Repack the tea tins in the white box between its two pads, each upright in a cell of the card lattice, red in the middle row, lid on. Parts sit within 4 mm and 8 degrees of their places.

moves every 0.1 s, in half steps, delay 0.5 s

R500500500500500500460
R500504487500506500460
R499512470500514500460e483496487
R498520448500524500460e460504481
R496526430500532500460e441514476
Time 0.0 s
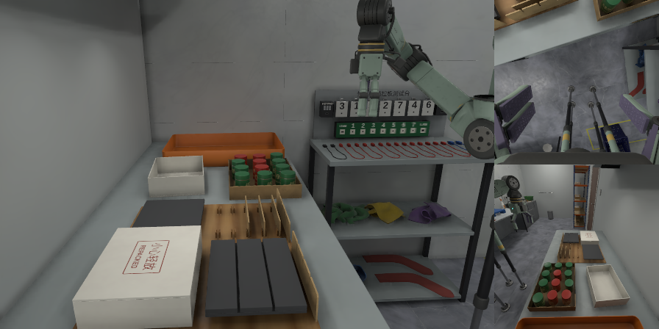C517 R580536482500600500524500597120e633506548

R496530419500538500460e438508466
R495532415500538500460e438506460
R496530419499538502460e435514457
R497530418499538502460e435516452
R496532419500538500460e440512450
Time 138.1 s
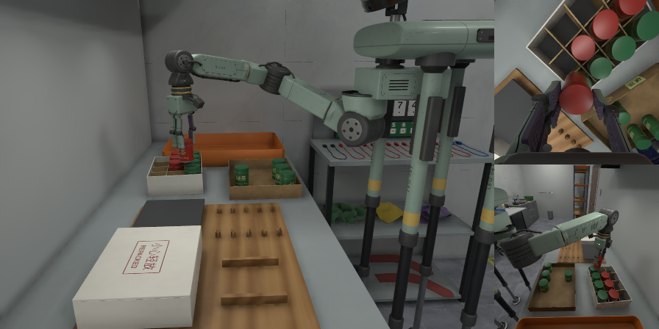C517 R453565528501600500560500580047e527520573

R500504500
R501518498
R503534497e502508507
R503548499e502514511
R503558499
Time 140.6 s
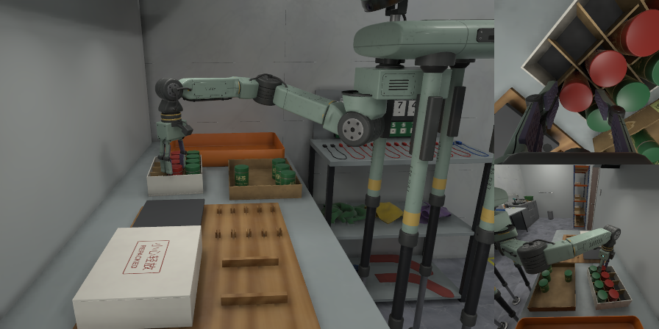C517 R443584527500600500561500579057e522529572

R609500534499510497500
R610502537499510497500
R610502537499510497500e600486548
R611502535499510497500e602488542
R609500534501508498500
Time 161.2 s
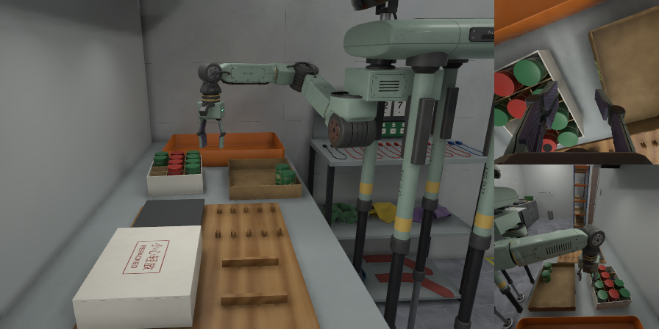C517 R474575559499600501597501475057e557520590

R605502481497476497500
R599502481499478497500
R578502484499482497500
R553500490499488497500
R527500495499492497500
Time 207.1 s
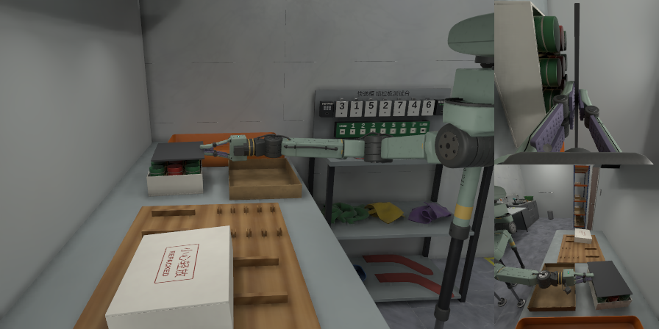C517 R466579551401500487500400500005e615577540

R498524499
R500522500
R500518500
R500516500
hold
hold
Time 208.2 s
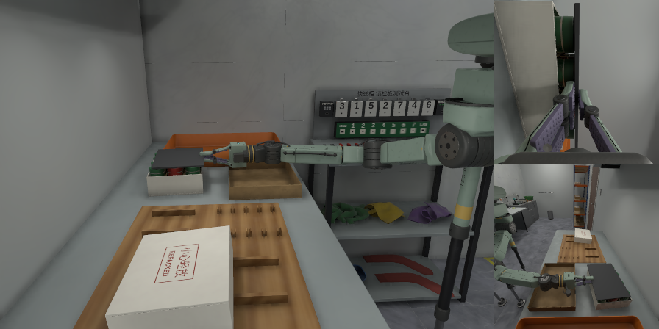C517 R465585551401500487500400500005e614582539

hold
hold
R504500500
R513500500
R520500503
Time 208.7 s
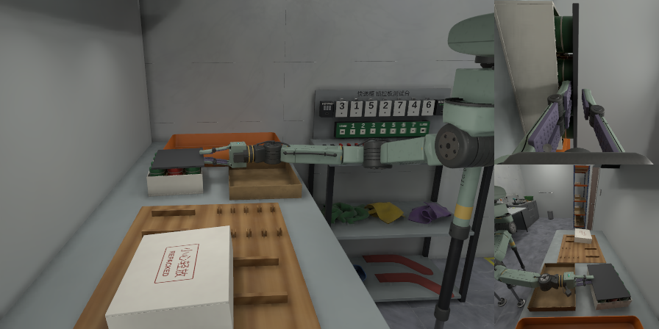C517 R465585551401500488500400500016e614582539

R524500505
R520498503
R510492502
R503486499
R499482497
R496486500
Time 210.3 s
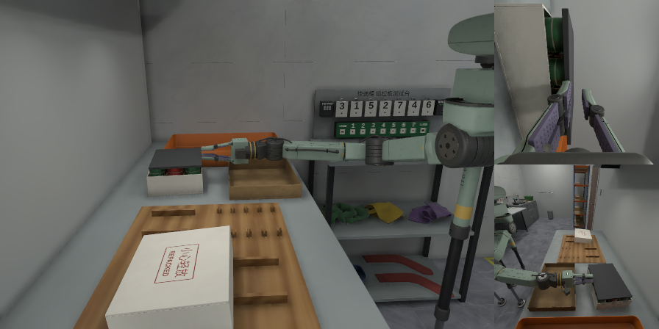C517 R466581552401500487500400500016e616579540

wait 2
Re502492505
Re502484507
Re501476509
R500496500e499470508
Re502472507
Re500472506
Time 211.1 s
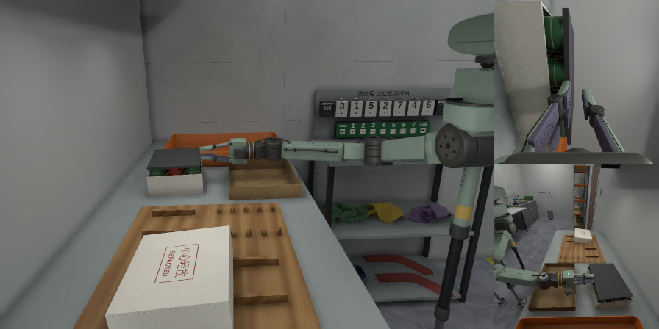C517 R466582551401500487500400500016e615579540

Re498474506
Re496474505
Re496470505
R500500500499502502500e496466505
Re494466504
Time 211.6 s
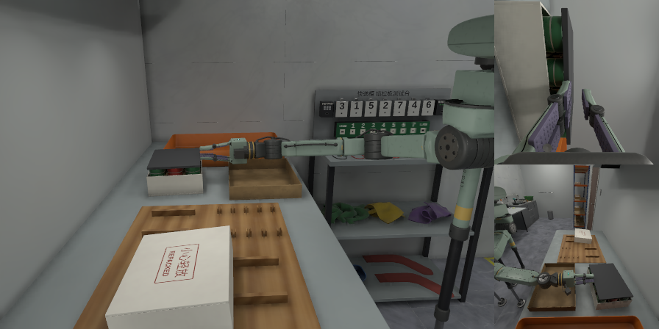C517 R466581551401500487500400500016e615574542

R500500500500500500500e492464504
Re493458502
Re489452500
Re485452499
hold
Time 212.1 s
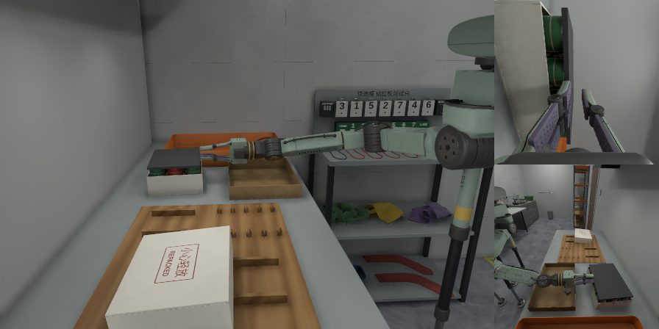C517 R466581551401500488500400500016e614566543

hold
R500498500
Re459406483
hold
hold
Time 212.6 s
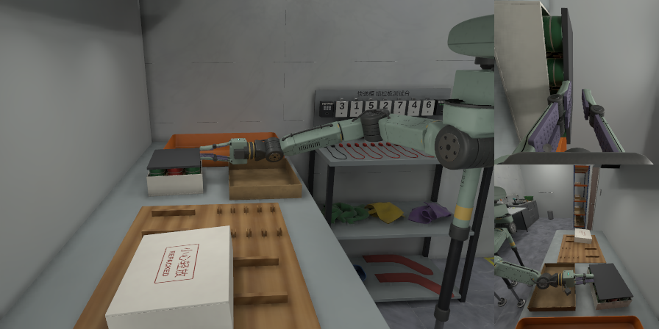C517 R466582551401500488500400500016e612555543

hold
hold
R511498500
R521494501
R518476504e516474502
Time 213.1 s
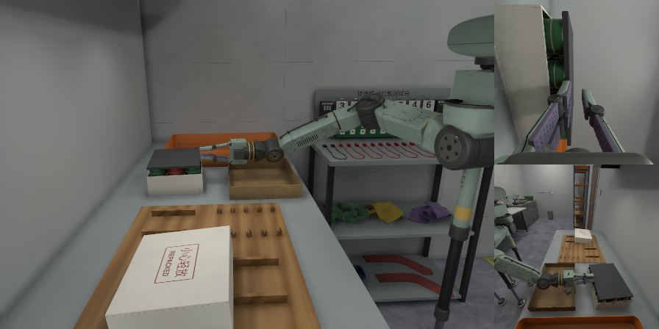C517 R465581551401500487500400500016e607543541

R506460502e510466497
R499468497e514496503
Re520530510
Re521548512
Re520546510
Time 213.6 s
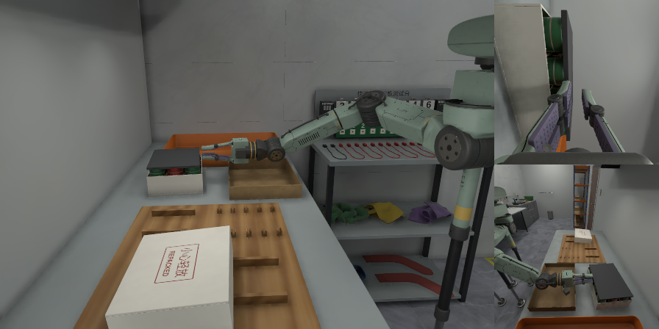C517 R468581551401500488500400500016e609542542

Re519544507
R502484488501500498540e523532506
R506454466501500498540e530510507
R510440440501502498540e533516508
R510466416500502496540e537570505
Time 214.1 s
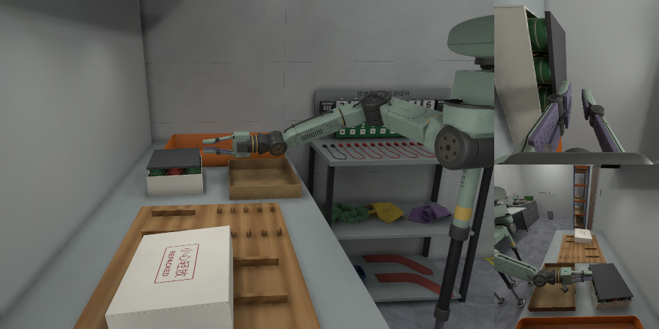C517 R468576552401500488500400500016e613544543

R510494405500500496540e524634494
R513504396500500496535
R516498395
R520500390501500496500
R518502389501502496500
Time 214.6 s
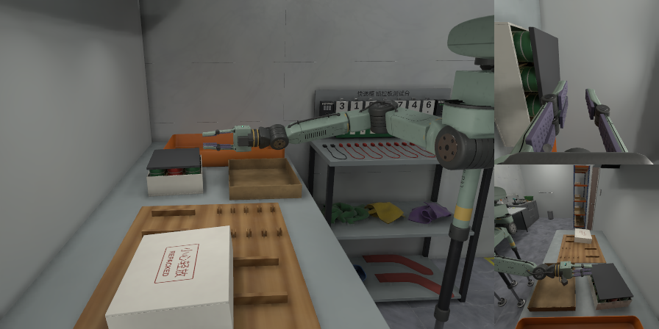C517 R470568545401501489499400499032e619551545

R518502387500502496500
R517502385500502496500
R520500388500500496500
R520502388500500496500
R523502387500502496500
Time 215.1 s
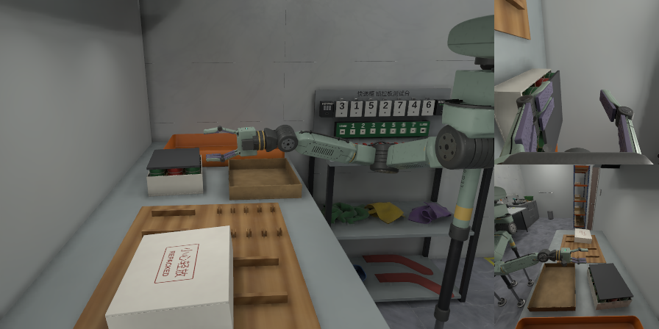C517 R474567519401506490494400499075e621587538

R524502385501502496500
R525500388501502496500
R525500388500500496500
R527502388500500494500
R527502388500502494500
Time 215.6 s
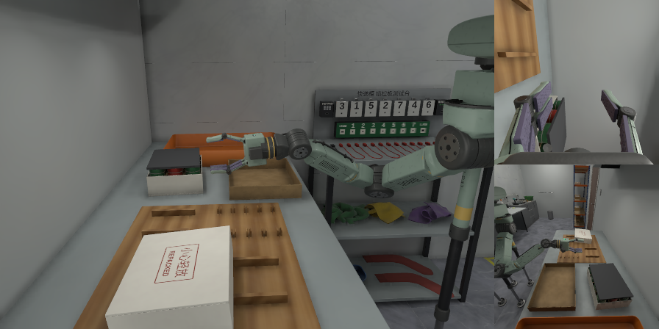C517 R479567493401509491491400499076e613603527

R529500387e433498456
R531500388500502496500e432494453
R532500392501502496500
R532500392502502494500
R532500390
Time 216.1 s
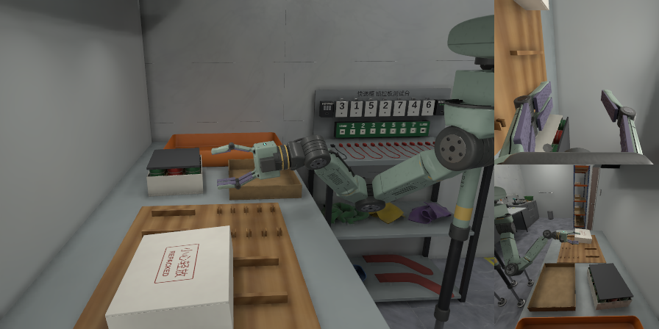C517 R486567461401514493486401499076e601610517

R535500389500502496500
R536502392500502496500e430478418
R535502394500502494500e435474416
R536506392e444476409
R535514396500502496500e457484409
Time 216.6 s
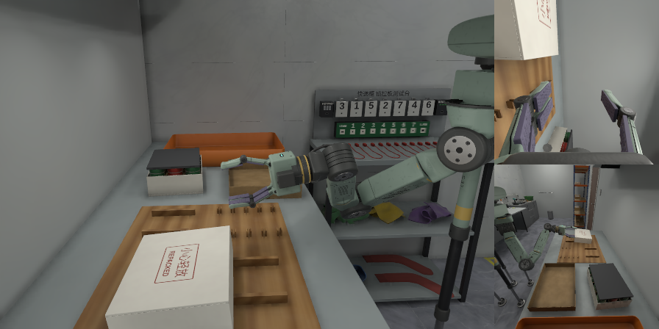C517 R494567432402518495482402499076e583609503

R495506502501500498500
hold
hold
R497504501
hold
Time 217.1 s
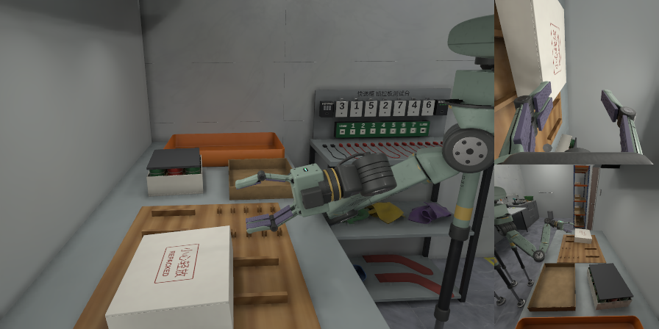C517 R503568407403523497478403499076e567604483

R498500499500500500500 B499500500
B491500500
B480500500
B472500500
B475500500
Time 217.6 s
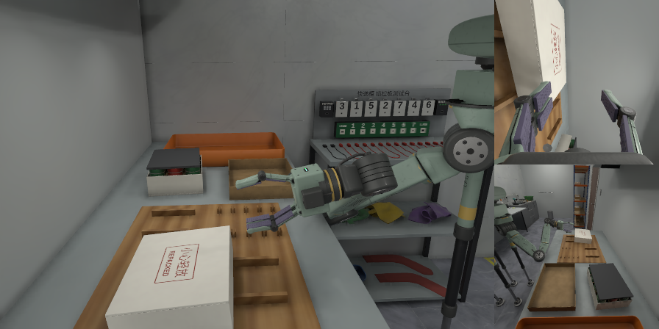C517 R503568407403523497477403499076e567604484

hold
hold
hold
hold
hold
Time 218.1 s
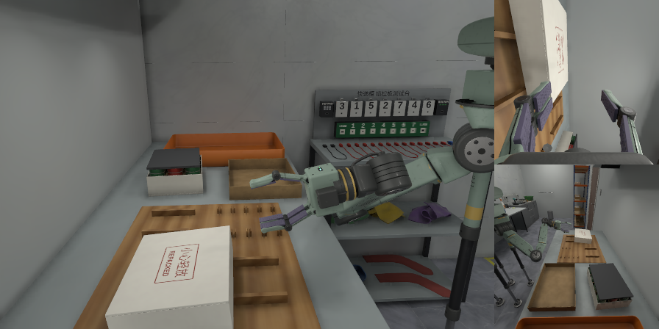C517 R510567407403522497478403499076e574604484

hold
hold
Re491480514
Re480450531
Re473430537
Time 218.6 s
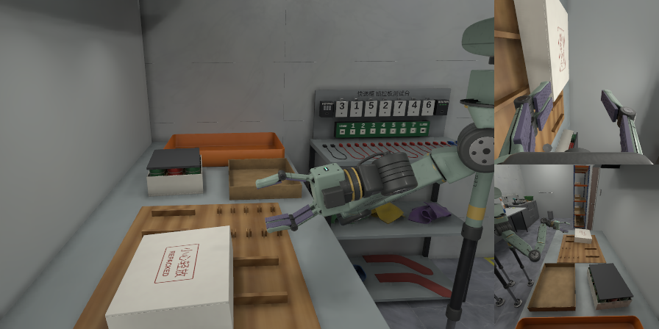C517 R512568407403523497477403499076e577604484

Re475424540
Re476420536
Re478416530
Re481412529
Re484410526
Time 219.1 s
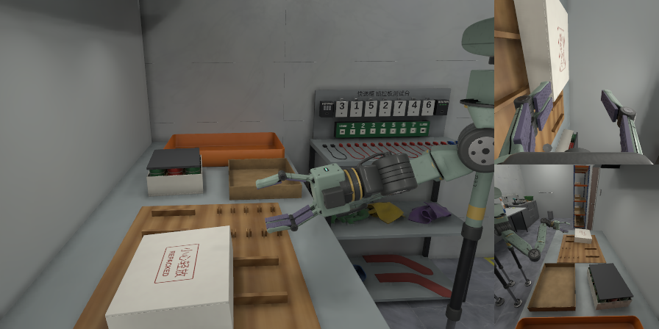C517 R512568407403522497478403499076e575599487

Re487408519
Re490408515
Re493404508
R499500502e496408505
Re500408500
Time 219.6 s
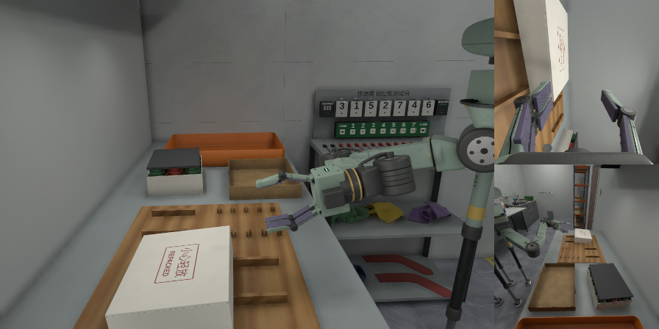C517 R512568407402522497478402499076e569578496

Re503406497
Re506406489
Re509406482
hold
Re504476495
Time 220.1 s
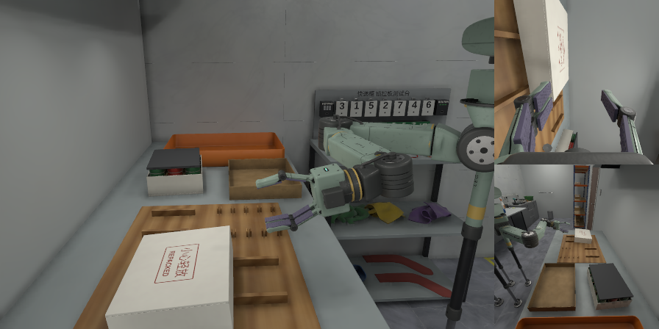C517 R512568407402522497478402499076e566554499

hold
hold
hold
R495500485
R489502466501500498500
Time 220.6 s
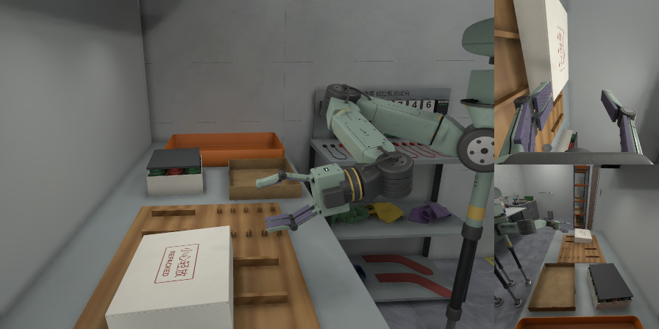C517 R513568407403522497478402499076e567532496

R482512440499500497500
R478526428499500497500e466522425
R483556442e471532436
R493578472e480542461
R499576491e488542481
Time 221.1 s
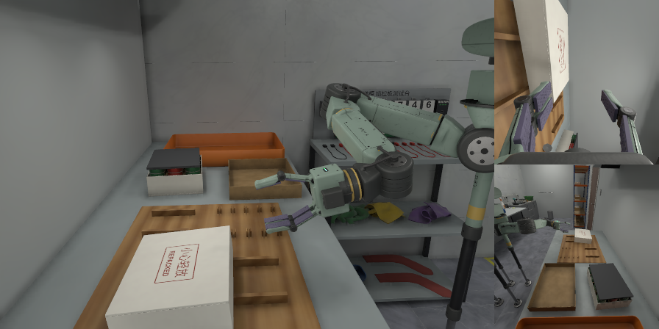C517 R512568405403523497477403499076e567532495

R501554498e493530489
R502526501
hold
hold
hold
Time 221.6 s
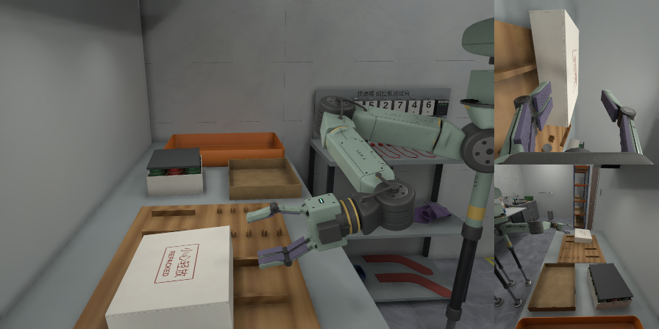C517 R508580392403524497476403499076e560539481

R487514500
R474528501501502498500
R466536500
R464534499
R466524500
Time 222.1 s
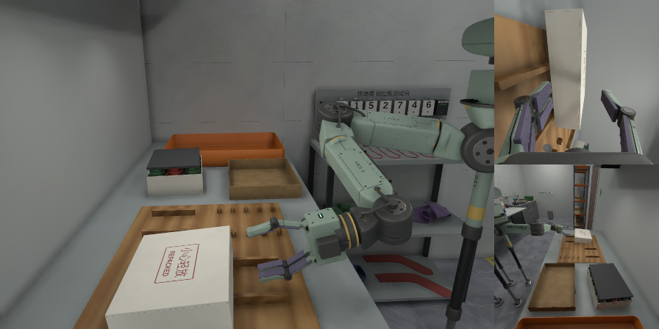C517 R508585392403524497476403499076e559543480

R468512501
R477502498e500496496
R485500499
R492500499
hold
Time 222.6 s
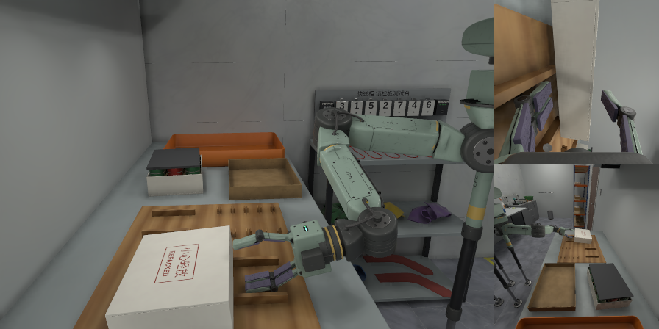C517 R501592392403525498475403499076e559546479

hold
R502500501500500500460
R500500500500500500460
R500500500500500500460
R500500500500500500460
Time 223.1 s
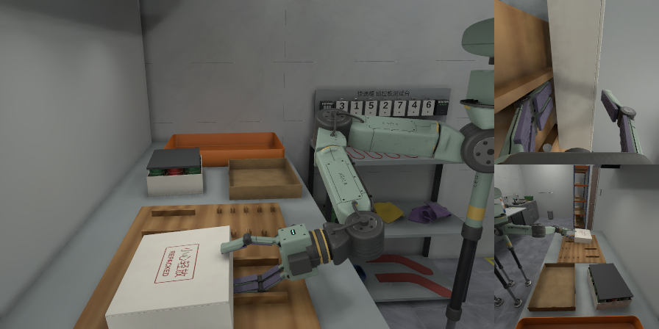C517 R496593392403525498475403499076e558547478

R500500500500500500460
R500498500500500500490
R500498500500500500490
R500498500500500500490
hold
R500500500499500502500
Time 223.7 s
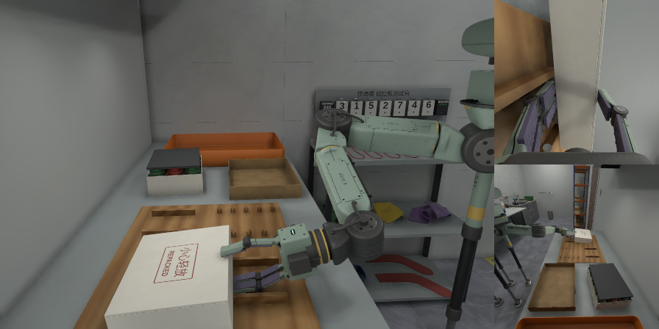C517 R496593392403525498475403499062e559547479

hold
hold
hold
hold
hold
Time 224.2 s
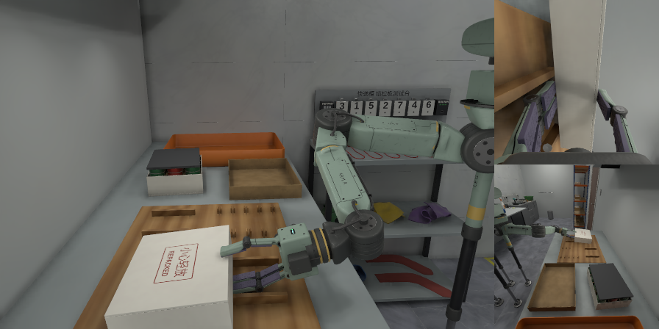C517 R496593392403525498475403499061e559547479

R500488500
R499476502
R499458508501500509500
R499450515502500518500e504478506
R496456522501502515500e506476517
R495470526e509478522
R496482518499500502500
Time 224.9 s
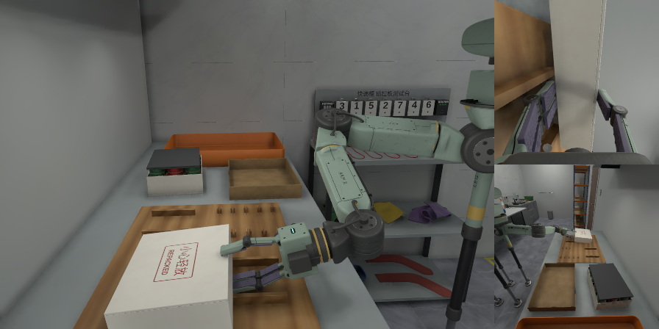C517 R496592392403525498475403499061e559547479

R498494506499500502500
R500500500
R500500500
R499496502
R497484514
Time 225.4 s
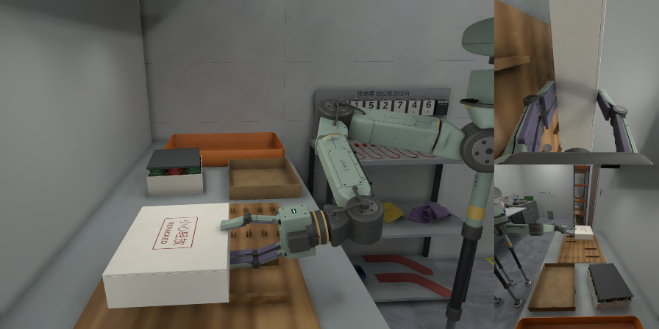C517 R495582397401517498483401499061e560541482

R494470532501498503500
R489452558
R485442582e543454578
R483456598499500502500e553458586
R480478610e560470591
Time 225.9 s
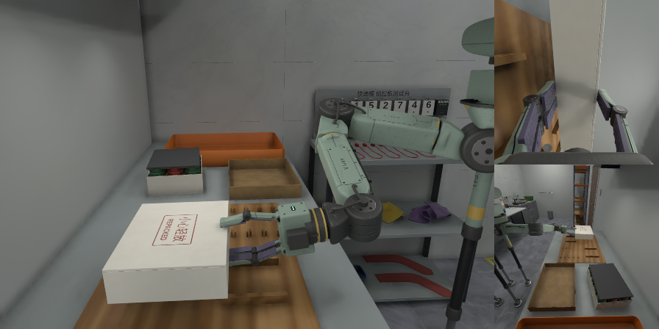C517 R495581398401516498484401499061e560541483

R477494613501498503500e565484590
R479498614501498503500e567488583
R479498614e568492575
R478500616500500500500e570496569
R479500614500498500500e572496563
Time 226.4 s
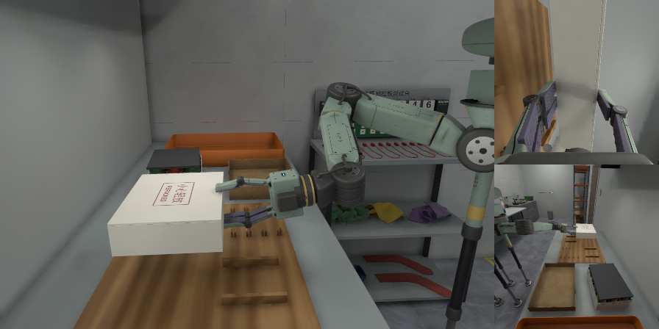C517 R492570417401515497485401499061e569532500

R479500614e571498556
R478498616e568504551
R478500616499498502500e566508546
R480500612e562510540
R482500611e556514534
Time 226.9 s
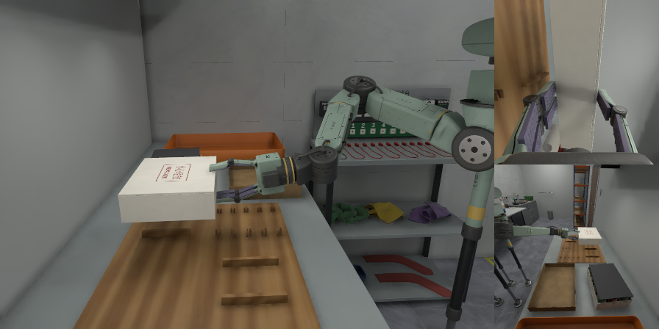C517 R486570446401515495485401498061e587529521

R485498586500500500500e542514524
R490498562
R495498530
R498500510
hold
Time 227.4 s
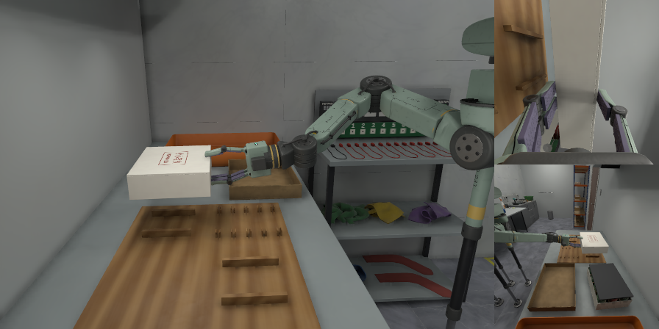C517 R480570476401514493486401498061e605529534

hold
R497500520
R492500544500498500500
R487498576
R483498598500498500500
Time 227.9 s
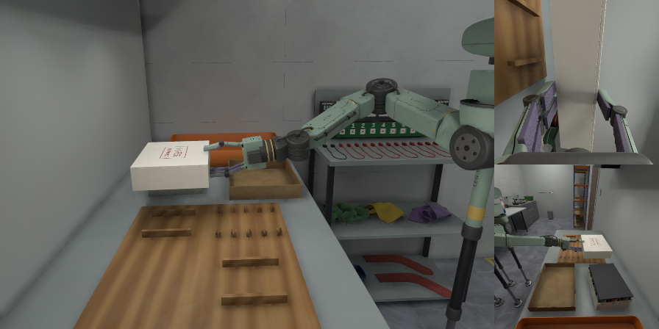C517 R478570487401514493486401498061e611532537

R480498612501498498500
R480498612
R480496610500498500500
R480498612502498501500
R480498612503498499500
